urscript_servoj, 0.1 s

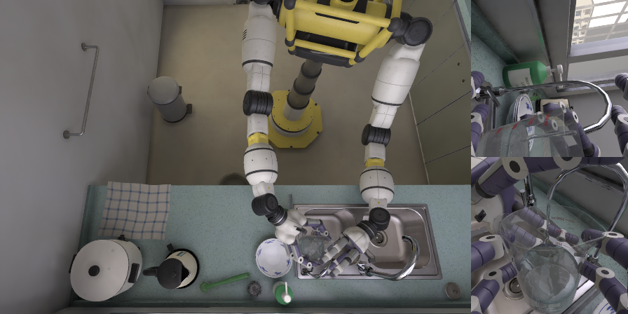R joints 72 -11 -24 24 -108 58 -157, 1055 188 120, 31 83 -46, 94 -33 5, 104, tips 29 -66 234, 29 63 234, -29 61 234, -29 -64 234. L joints 43 6 0 65 -108 43 -71, 1122 231 150, 80 -59 -2, -8 -15 99, 202, tips 29 117 235, 29 -117 235, -29 -117 234, -29 117 235. Torso joints 580. Camera 1107 -162 1389, -28 -9 -96, -28 96 -1
servoj([1.2528, -0.1972, -0.4190, 0.4154, -1.8773, 1.0044, -2.7436]) # right
rq_move(124) # right
set_thumb([0.029, -0.066, 0.234]) # right
set_index([0.029, 0.063, 0.234]) # right
set_middle([-0.029, 0.061, 0.234]) # right
set_ring([-0.029, -0.064, 0.234]) # right
servoj([0.7503, 0.1040, -0.0044, 1.1270, -1.8763, 0.7465, -1.2458]) # left
rq_move(0) # left
set_thumb([0.029, 0.117, 0.235]) # left
set_index([0.029, -0.117, 0.235]) # left
set_middle([-0.029, -0.117, 0.234]) # left
set_ring([-0.029, 0.117, 0.235]) # left
set_torso([0.580])

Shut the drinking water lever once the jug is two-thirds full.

servoj([1.2522, -0.1960, -0.4207, 0.4205, -1.8788, 1.0063, -2.7386]) # right
rq_move(143) # right
set_thumb([0.030, -0.043, 0.231]) # right
set_index([0.029, 0.026, 0.227]) # right
set_middle([-0.029, 0.024, 0.227]) # right
set_ring([-0.029, -0.028, 0.228]) # right
servoj([0.7499, 0.1041, -0.0045, 1.1283, -1.8767, 0.7465, -1.2452]) # left
set_index([0.029, -0.117, 0.234]) # left
set_ring([-0.029, 0.117, 0.234]) # left
